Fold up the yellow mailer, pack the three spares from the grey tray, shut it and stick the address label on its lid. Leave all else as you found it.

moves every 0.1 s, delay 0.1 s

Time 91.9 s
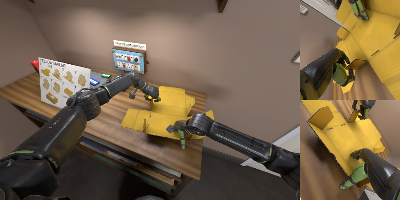C544 R536641327503598482485518597096t515487623i521606624m504604625r487607622l471604602e604590272 L502637390505596527402500519009t517470606i518436608m506457574r490460566l479461560e440575321 E512543

R499502504487500498500t500514501i500487501m500487501r500489500l501491504 Li500505500
R499501503486500498500t500498500i500489500m500486501r500489500l500491503e488492517 Li500505500
R499501502486500498500i500495500m500486501r500488500l500492502 Lt500499500i500505500
R500501502487500498500i500496500m500487501r500490500l500491502 Lt500504500i501505500
R500500503489500499500i500497500m500495501 L500498498i501505500
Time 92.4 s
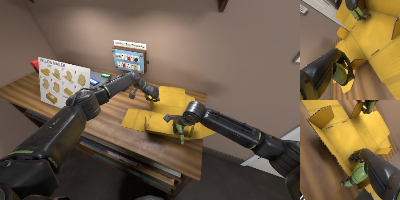C544 R535640329506593463486538592075t515495624i521584625m504586625r487585622l472588609e599587279 L502636389505596527402500519000t517465606i518444608m506457574r490460566l479461560e440575321 E512543

R500500503491500499500t500507501m500501500r500496500l500494500 Lt500499499i500502499
R500501503492500499500t500519502i500493500m500499500r500497500 Lt501492497i501505496m500500498r500499498l500500498
R500501502493500499500t501530501i499488499m500495499 Lt500496500i500502499m500500501r500499500l501500500
R499501502495500499500t501530499i499488498m500495499 Lt500500501i500500501m500500501
R499501502497500499500t501525497i500487498m500492499r500497500l500498500 Lt501496498i501504498m500500499r500500499l500500499
